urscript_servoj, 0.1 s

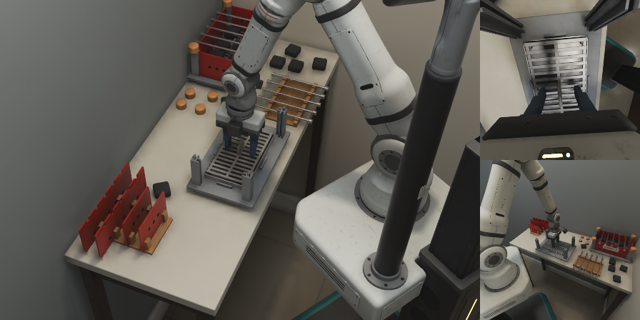R joints -22 31 129 1 21 79, 430 150 62, -1 0 -100, -84 -54 1, 56. Torso joints 545. Base. Camera -520 819 1271, 56 -39 -73, -57 -82 0
servoj([-0.3845, 0.5369, 2.2522, 0.0104, 0.3585, 1.3720])
rq_move(125)
set_torso([0.545])
set_base([0.000, 0.000, 0.0000])

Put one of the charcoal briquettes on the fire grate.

servoj([-0.3846, 0.5035, 2.2543, 0.0096, 0.3890, 1.3731])
